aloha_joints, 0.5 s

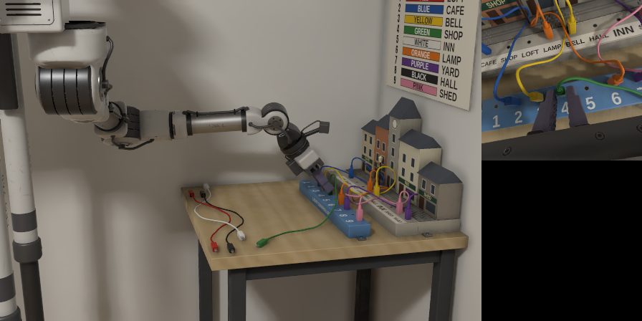R joints -81 66 87 93 -58 -57 -14, 821 294 54, 61 1 -79, 2 -100 0, 16. Torso joints 683. Base. Camera 317 -1146 517, 19 95 -25, 98 -19 0
[-1.422, 1.160, 1.523, 1.620, -1.019, -0.987, -0.239, 0.15, 0.683, 0.000, 0.000, 0.000]

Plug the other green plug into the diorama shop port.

[-1.457, 1.188, 1.526, 1.678, -1.037, -1.016, -0.265, 0.19, 0.684, 0.000, 0.000, 0.000]
